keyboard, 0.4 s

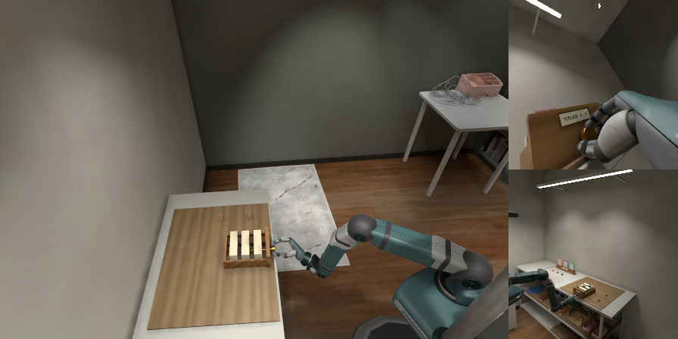R 29 1098 749, -100 2 -10, -9 -57 82, 18, tips 16 28 125, 22 64 125, 3 59 125. Base. Camera 1129, -4 64 76, 100 5 0

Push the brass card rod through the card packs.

> a1 z4 thumb -11 2 0 index 10 -6 0 middle 9 6 0
